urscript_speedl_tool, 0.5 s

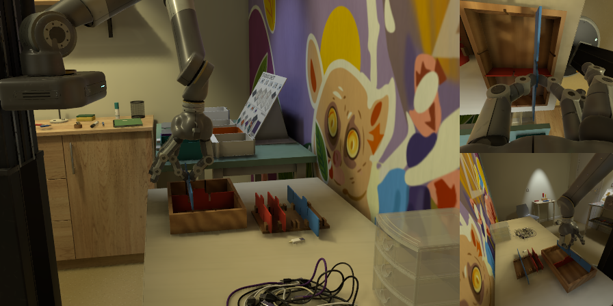R -122 355 1225, -11 99 3, -98 -10 -16, 0, tips 0 -11 175, 30 95 176, 0 9 177, -30 99 175. Camera 482, -1 24 97, 100 2 0

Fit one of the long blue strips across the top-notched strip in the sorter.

speedl(in_tool([0.002, 0.000, 0.011, -0.02, 0.01, 0.00]), a=5)
rq_move(255)
set_thumb([0.000, 0.000, 0.000])
set_index([0.000, 0.000, 0.000])
set_middle([0.000, 0.000, 0.000])
set_ring([0.000, 0.000, 0.000])
